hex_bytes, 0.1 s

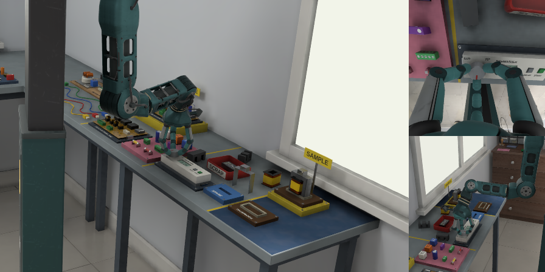R -27 757 1936, -1 100 -1, 17 -1 -98, 27, tips 0 -22 151, 19 11 151, -19 11 151. Base. Camera 1622, 3 34 94, 100 -10 0

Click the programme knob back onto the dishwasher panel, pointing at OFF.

8007FE825800800800D30800800800800800800800800800800800800
